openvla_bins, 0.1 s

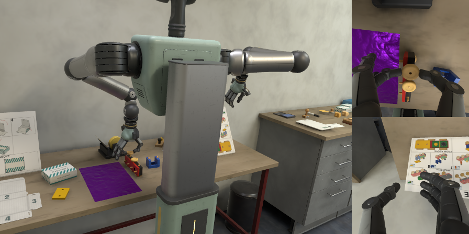R 348 -90 1618, -8 76 65, -86 27 -43, 44, tips 0 -32 145, 23 30 146, 0 30 146, -23 29 146. L -241 194 1428, -8 96 28, 85 -9 53, 31, tips 0 26 128, 23 -79 145, 0 -23 130, -23 -78 145. Base. Camera 669, 7 -96 -28

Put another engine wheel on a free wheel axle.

128 128 128 128 128 128 88 128 128 128 128 128 128 128 128 128 128 128 128 129 130 129 128 128 128 34 128 128 128 128 128 128 128 128 128 128 128 128 128 128 128
